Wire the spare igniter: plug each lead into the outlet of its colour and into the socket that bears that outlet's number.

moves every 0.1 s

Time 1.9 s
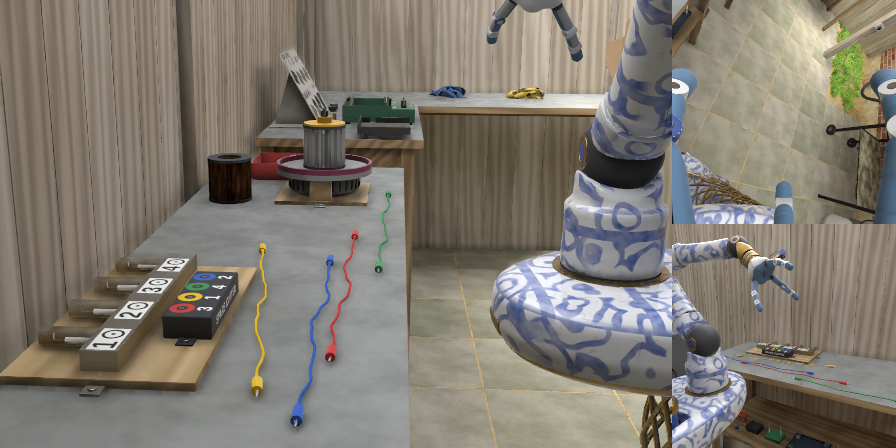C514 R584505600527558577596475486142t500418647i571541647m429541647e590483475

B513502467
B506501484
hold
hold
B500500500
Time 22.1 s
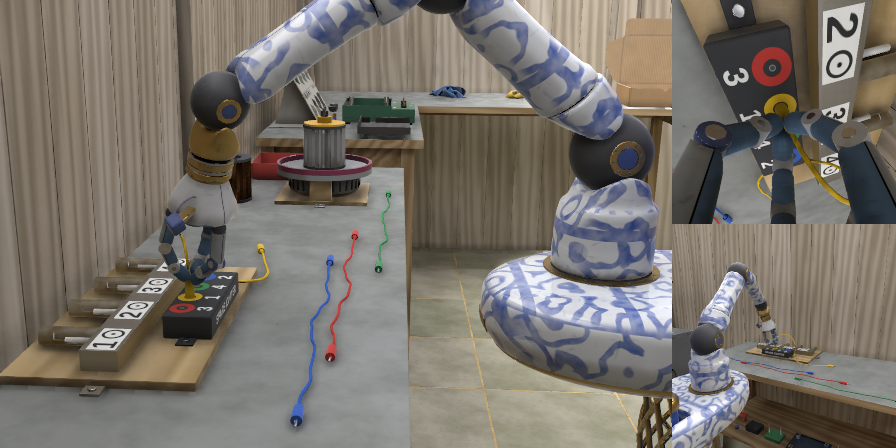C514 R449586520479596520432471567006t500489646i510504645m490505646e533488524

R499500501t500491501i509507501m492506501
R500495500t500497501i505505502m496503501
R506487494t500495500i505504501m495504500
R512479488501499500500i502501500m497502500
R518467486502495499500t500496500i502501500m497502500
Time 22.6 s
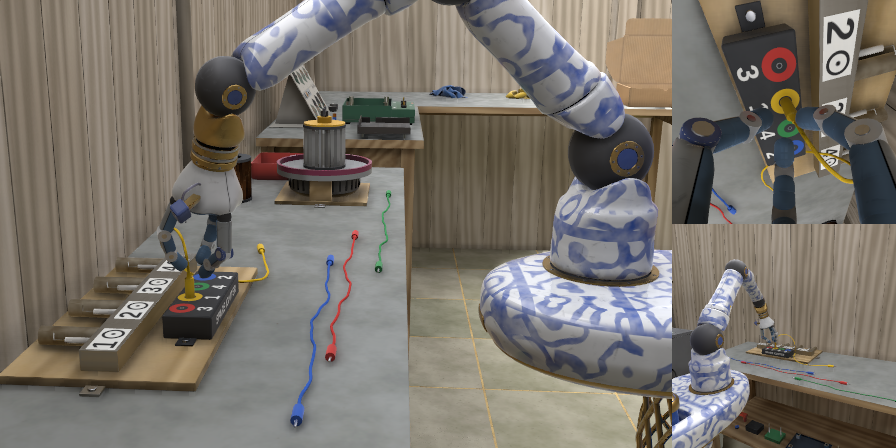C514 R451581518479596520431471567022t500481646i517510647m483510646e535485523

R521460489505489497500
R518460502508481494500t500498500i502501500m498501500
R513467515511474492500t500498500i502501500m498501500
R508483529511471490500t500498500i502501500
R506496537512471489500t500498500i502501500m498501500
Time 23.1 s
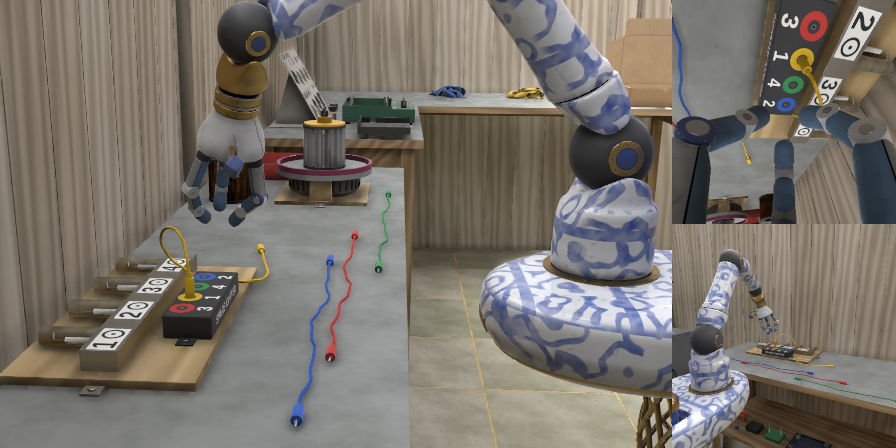C514 R460564521480594526410472533029t500478647i519511647m481511646e545477526

R504505542512472489500
R503507542511472489500t500498500
R504508543511472488500i501500500
R504507543511472488500i502501500m499501500
R504508542511472487500t500499500
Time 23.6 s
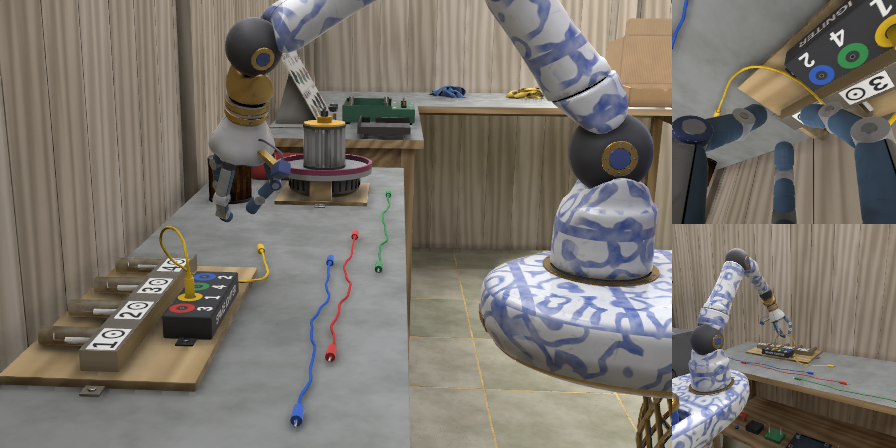C514 R462568544483592536403490479033t500475647i521512647m479512646e546477533

R503507542511472487500t500499500m498501500
R503508542511473486500t500499500
R504508542511473485500t500498500i501501500
R504508542510474485500
R504507542510474484500i501501500m499501500e497505518
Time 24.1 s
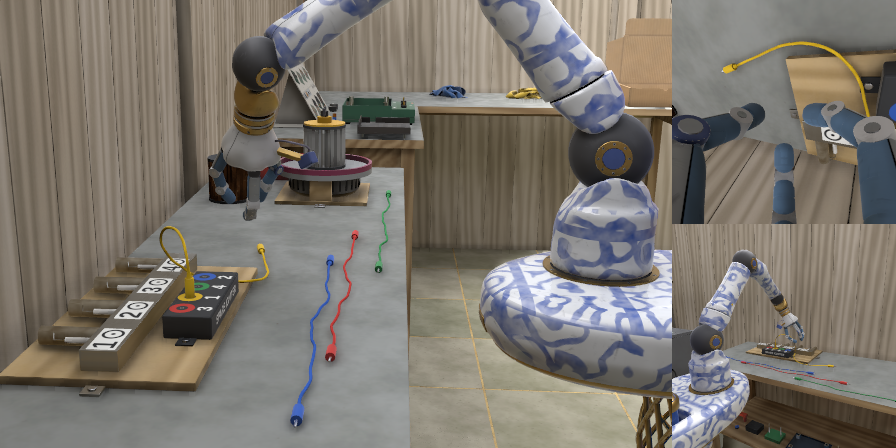C514 R464572569486588546430525433037t500473647i523513647m477513647e544479541

R503507542510474484500
R503508543510474483500t500499500i501500500m499501500
R504508542510474482500i501500500
R504508541510474482500m499500500
R503513538509475482500
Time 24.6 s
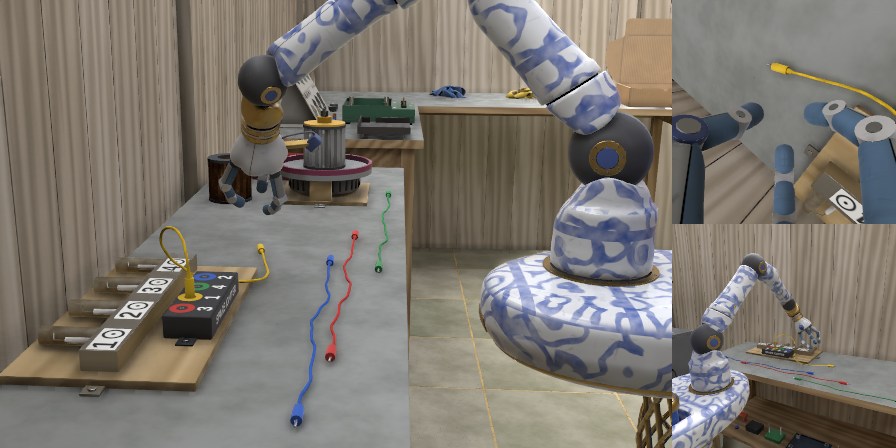C514 R466576591489582556480553418039t500472647i524514647m476514647e542482550

R503521534508476482500
R502533528507481485500
R502541523505487490500
R502539514503493495500
R502530507
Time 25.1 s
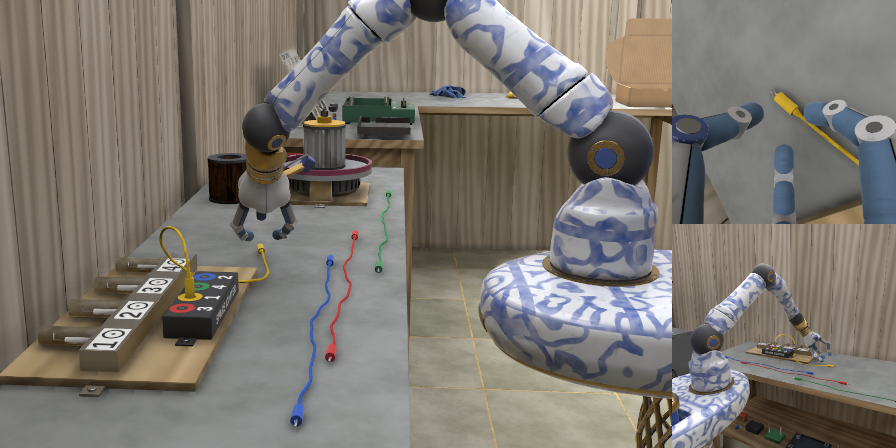C514 R467594604491579560513561422040t500472647i524514647m476514647e534491556

R501516502
hold
hold
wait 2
R499503503t500503500i497498500m502499500
R498506506500499500500t500502499i497498499m503499499
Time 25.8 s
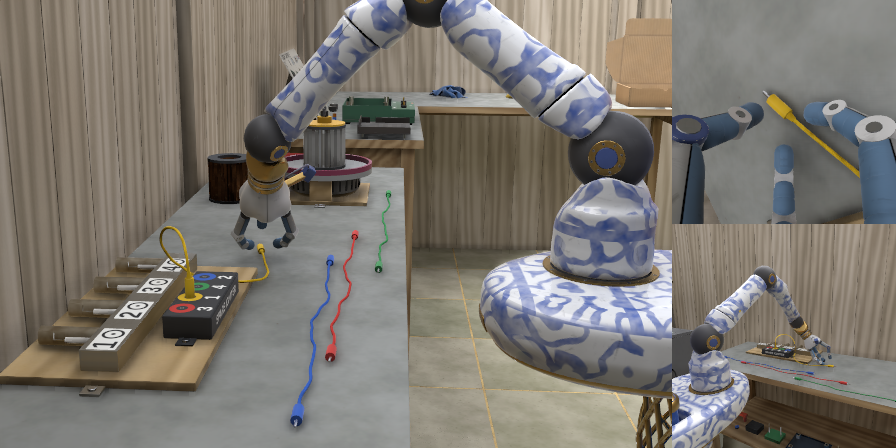C514 R467597604490579560512561422039t500473647i524513647m476514647e532494556

R497508507t500506498i493496497m507496497
R498508506501499500500t500504500i496498500m503498500
R499508504m502498501
R499508501t500502501i498499501m501499501
R500508500t500501500i501500500m501500500
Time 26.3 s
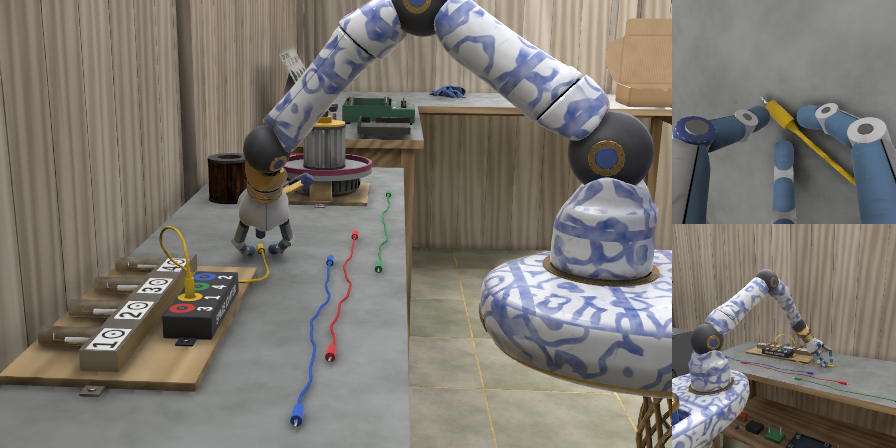C514 R466601607490579561513562422027t500478646i518510646m481511646e530497557

R500507500t500503499i496498498m504498498
R501505500t500506497i492496496m508496497
Rt500507497i491496496m509497497
Rt500505498i493498498
hold
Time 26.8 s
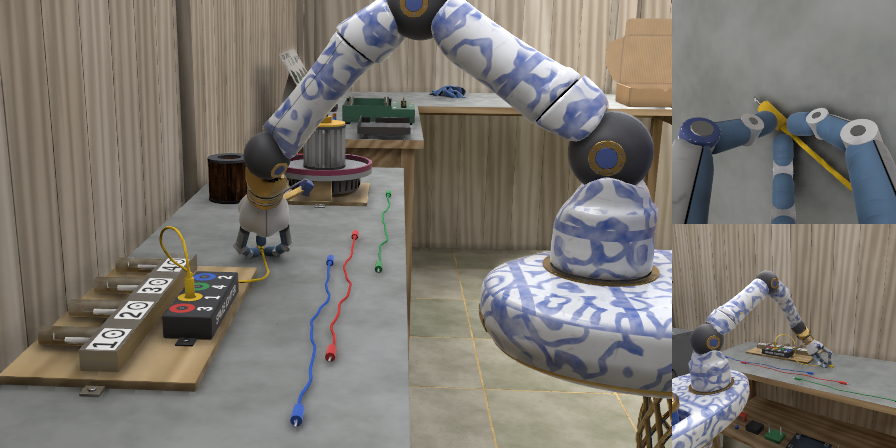C514 R466604607490579561513562422009t500485643i510505642m489506643e529498557

Rt500502500i498499500
Rt500495503i509505504m493504504
R500501500i510506505m491505505
R500502500m491506505
Rt500498501i508506504m491506505
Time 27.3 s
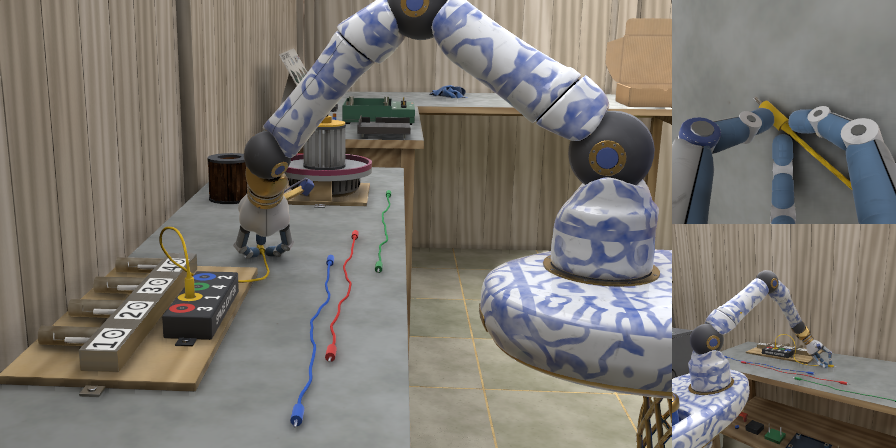C514 R466603607490578561513562423016t500481646i513506644m487506645e529498557

Ri508507505m491507505
Ri509507504m490508505
R500504501i509508505m490509505
Rt500503500i503504503m496505503
R499504501t500503499i500502501m500502501
Rt500506497i495499498m506499498
R499505501t500508497i490496496m510496496
R500505501t500505499i493499498m506498498
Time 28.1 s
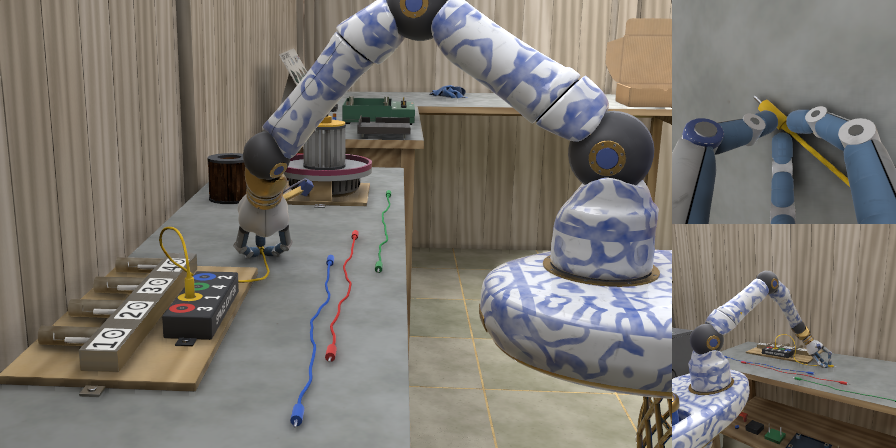C514 R465604607490579561513562423008t500486644i510504643m491504643e529498557

Rt500501500i498501500m501501500
R500505500500500500500t500502500i498500500m501500500
R500505500506500501500m502500500e495505495
R501505499512500502500e490507485
R500504499515500502500e486509478
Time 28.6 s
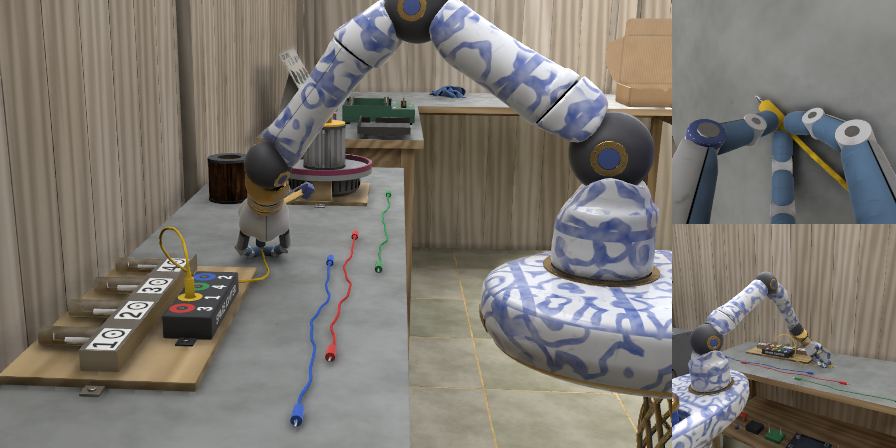C514 R466604607489574566512567427006t500486645i510503644m491503643e527499554

R500503499514500502500t500504499i497501500
R500502500509500502500
R500502501504500501500t500503499m503501500
Ri496501499
Ri496500499m504500499
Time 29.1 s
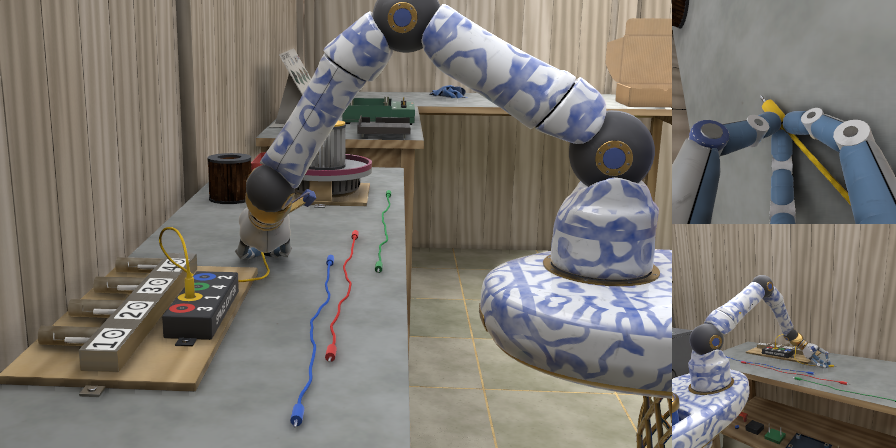C514 R465604606487562577510578439004t500488645i509503644m492503644e524502548

Rt500503499
R500501501
R500500501
R500499501
R500498500
R500497500t500502499i495499498
R500495500t500503499i494498498m506498498
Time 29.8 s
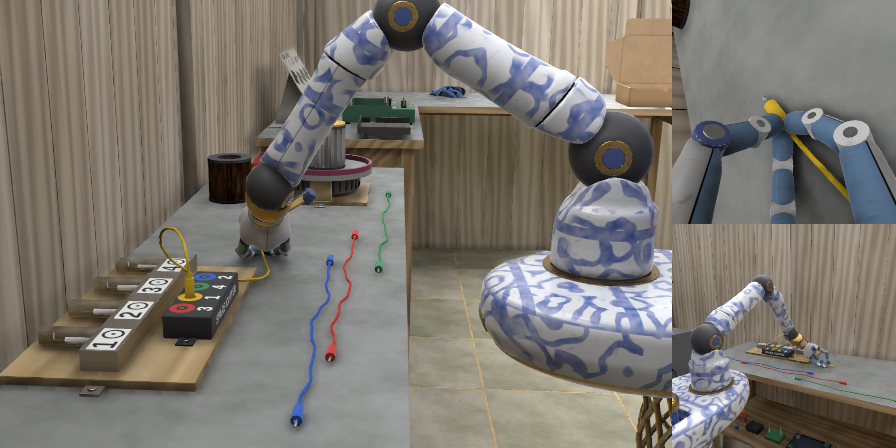C514 R465603607487562577510578439003t500490645i509504645m492503645e524501548

R500493500i493498497m507498497
R500491500m506498497
R500489500t500503499m507498497
R500487500
R500491500i493498497
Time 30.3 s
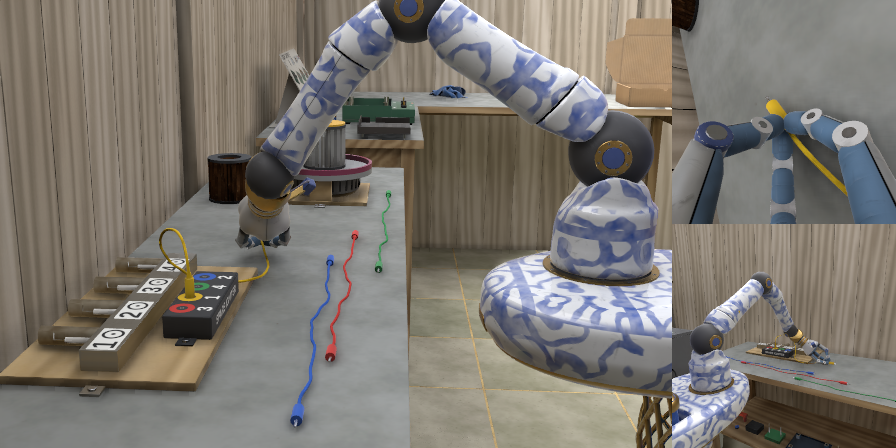C514 R465599607487562577510578439002t500492644i509503645m492503645e526498548

hold
hold
R501487496499500501500m507497497
R503472492497501502500
R505458487493502505500t500501500i494499498m505498498
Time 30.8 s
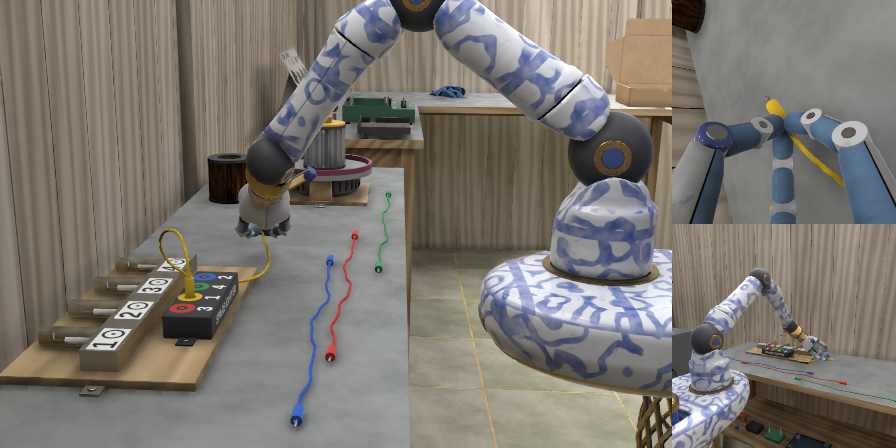C514 R466594605486563577510578438002t500492644i509503645m492503645e530493547

R507451483489503508500t500502499i493498497m506498497
R510455472486504510500t500504499i491497496m508497496
R514465459484505510500t500505498i490496495m509496495
R516476450483505510500t500506497i489495494m511495494
R518483445484505509500t500506497i488495494m512495494
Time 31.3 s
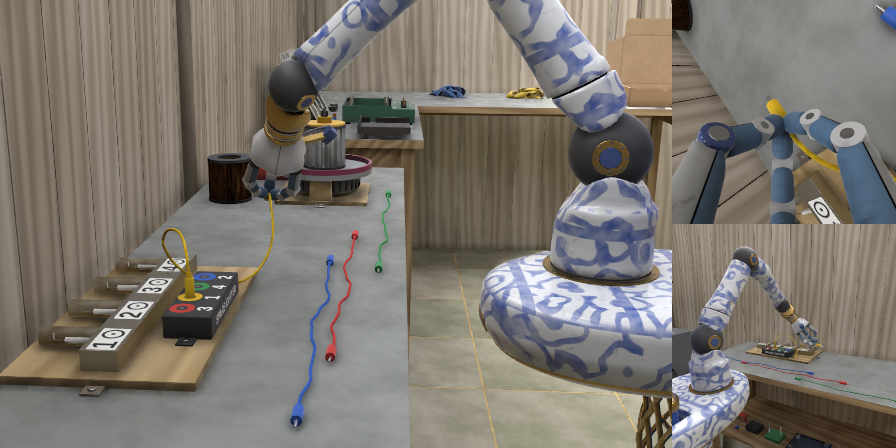C514 R472572587478577560492560420001t500493645i509503645m492503645e550475544

R519486444484506508500
R518487443483506508500
R518487444483506507500t500506497i488495493m512495493
R519488444483506506500
R519488444483507506500
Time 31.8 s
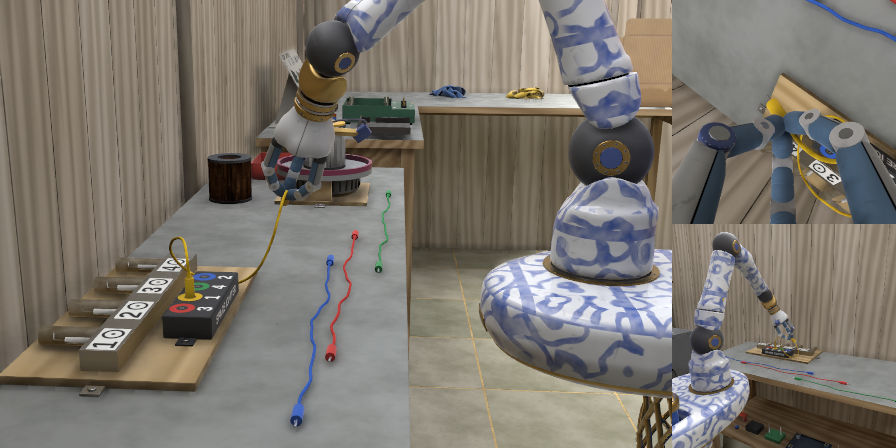C514 R481565557471587539477533409000t500493645i508503646m492503646e567466536

R519487443482507506500
R518487443482507505500
R515488444482507504500
R502491447481507503500
R485495452480507503500
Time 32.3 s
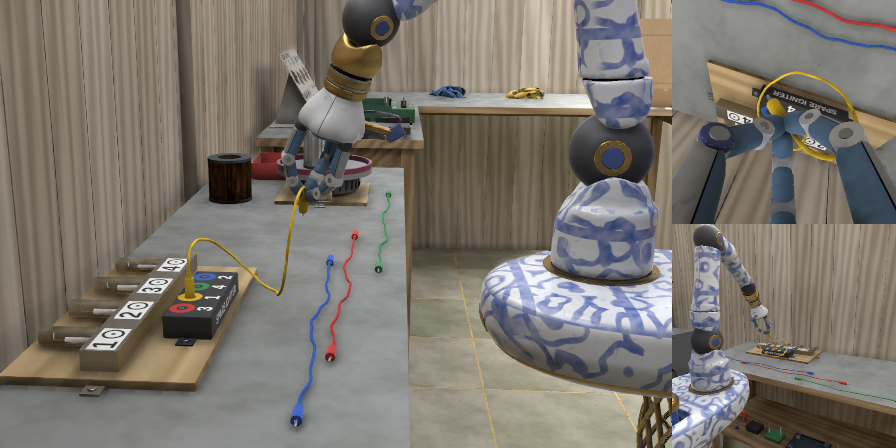C514 R489559531466592518464505407000t500493645i508503646m492503646e580463531

R465499461481507503500
R451503469481507502500
R445505472481507501500
R445505473482507501500
R445504472482507501500e451524514
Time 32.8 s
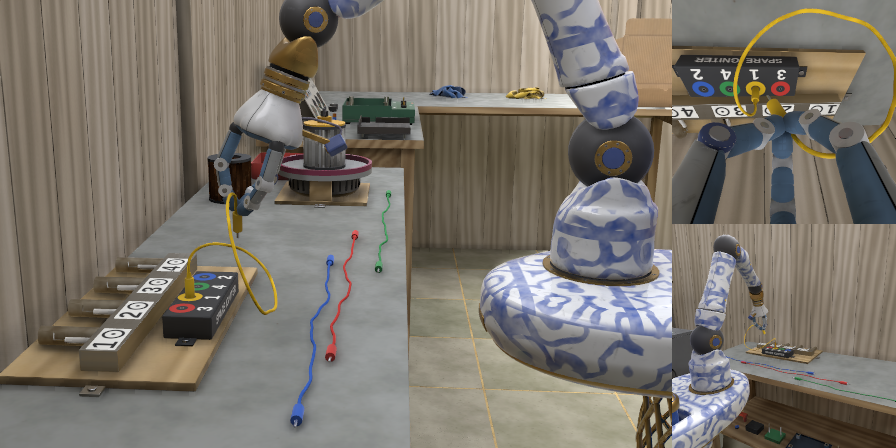C514 R465560510464593489452472417000t500493645i508503646m492503646e560469535

R445505472482507501500
R444506473482507500500
R446508474482506500500
R453520477484506500500
R462531482487505500500
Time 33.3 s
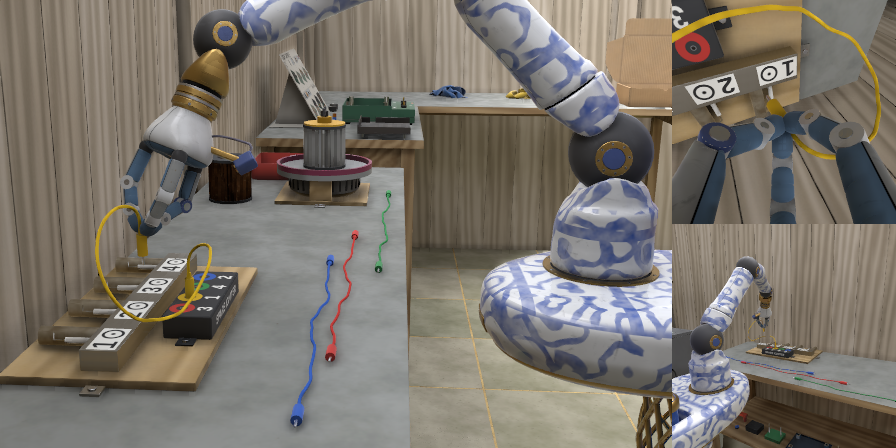C514 R440562497463587468443452433000t500493645i508503646m492503646e535486540

R474534487492503500500
R486531492
R494527496
R498522499
R499514500
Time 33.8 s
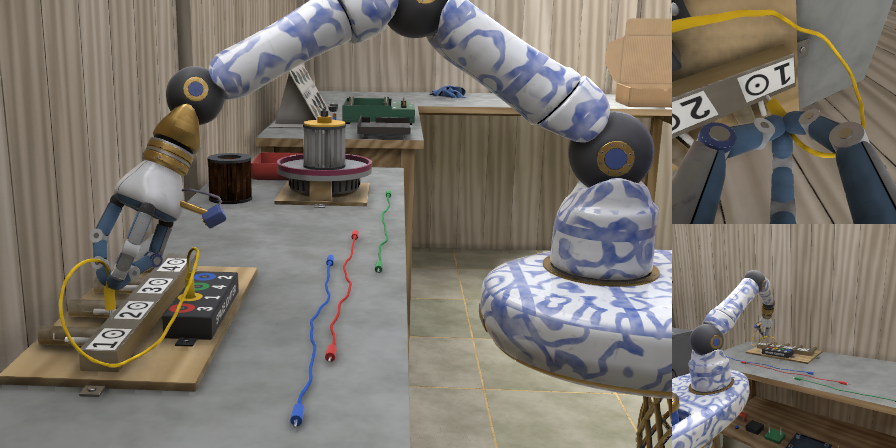C514 R430579491462584462441446440000t500493645i508503646m492503646e526497540

hold
hold
hold
hold
hold
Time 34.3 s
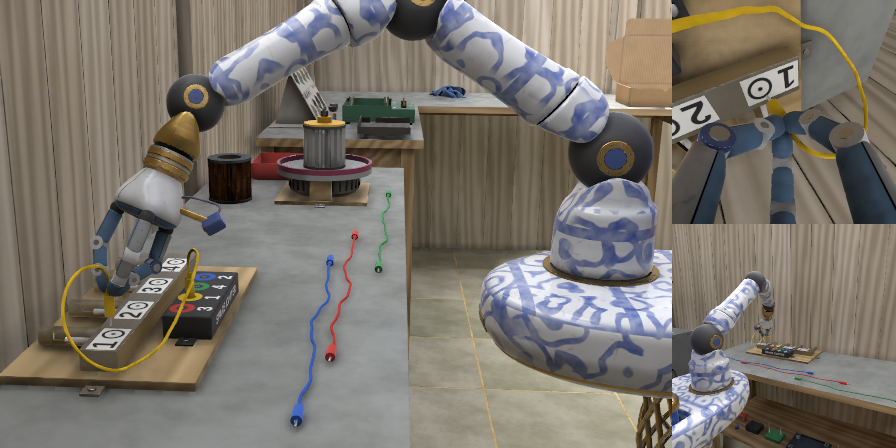C514 R430580492462584462441446440000t500493645i508503646m492503646e525497540

R502501501
R503503502
R503504502
R502504502
R500503501
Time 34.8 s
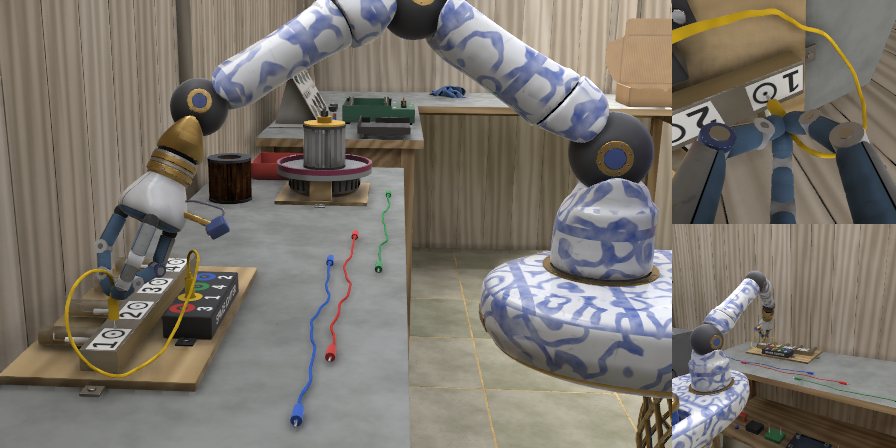C514 R431582492462584462441446440000t500493645i508503646m492503646e526497541

R499504500
R498504499
R498503499
R499503500
R500503501
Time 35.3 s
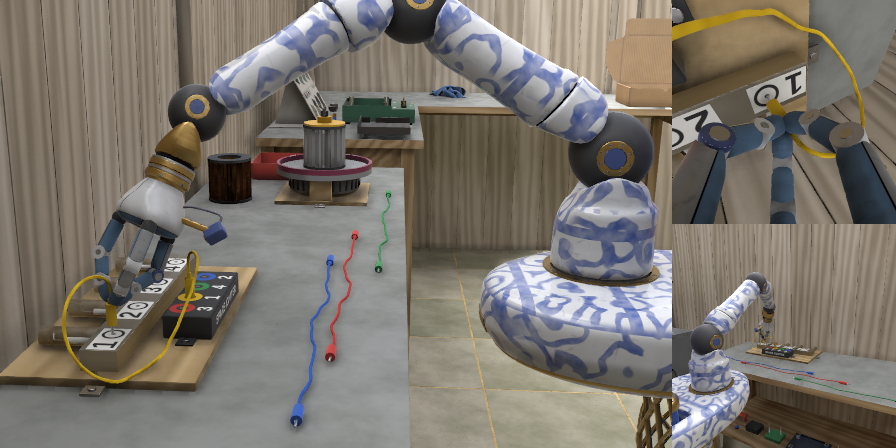C514 R430584492462584462441446440000t500493645i508503646m492503646e525499540

R501503501
R501503500
hold
R500502500
hold
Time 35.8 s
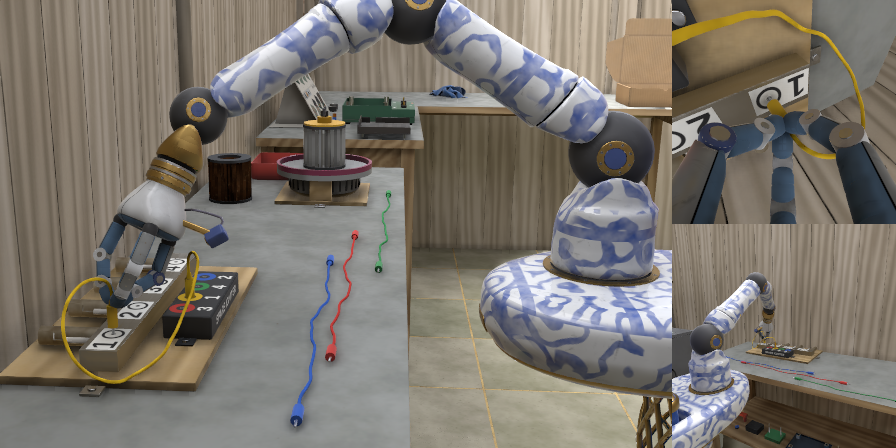C514 R430584492462584462441446440000t500493645i508503646m492503646e524499541

hold
R499501499505500494500i488495494m511495494
R498501498511500489500t500505497i489496494
R497501496515499486500t500504498i490496495m510496495
R497502497514500486500i491496495m509496495
